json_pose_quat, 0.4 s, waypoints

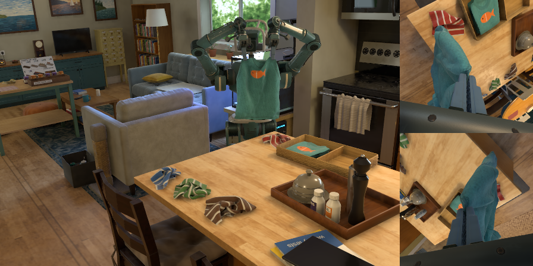R 411 -78 478, 42 9 -90, -91 -1 -43, 3. L 417 78 475, 43 -9 -90, 90 0 43, 3. Base. Camera 2669 -286 843, -94 -3 -33, -1 100 -5
{"right": {"position": [0.411, -0.078, 0.478], "rotation": [0.183, -0.699, 0.680, -0.125], "gripper": 0.003}, "left": {"position": [0.417, 0.078, 0.475], "rotation": [0.189, 0.697, 0.681, 0.125], "gripper": 0.003}, "base": [0.000, 0.000, 0.000]}

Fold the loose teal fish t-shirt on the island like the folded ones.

{"right": {"rotation": [0.183, -0.699, 0.679, -0.125]}, "left": {"position": [0.416, 0.079, 0.476], "rotation": [0.189, 0.696, 0.681, 0.125], "gripper": 0.001}, "base": [0.003, -0.019, 0.032]}
